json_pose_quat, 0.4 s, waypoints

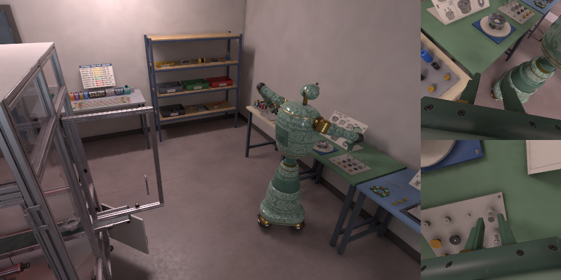R 531 -194 930, 0 0 -100, 100 -2 0, 26. L 184 463 1078, 38 -66 -65, -86 -51 0, 40. Base. Camera -1528 -1557 2198, 35 80 -49, 92 -40 0
{"right": {"position": [0.531, -0.194, 0.930], "rotation": [0.002, -0.714, -0.700, 0.000], "gripper": 0.026}, "left": {"position": [0.184, 0.463, 1.078], "rotation": [0.210, 0.787, -0.451, 0.364], "gripper": 0.040}, "base": [0.000, 0.000, 0.000]}

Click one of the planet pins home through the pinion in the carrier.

{"right": {"position": [0.531, -0.197, 0.915], "rotation": [0.001, -0.714, -0.700, 0.000]}, "left": {"position": [0.184, 0.463, 1.079]}}
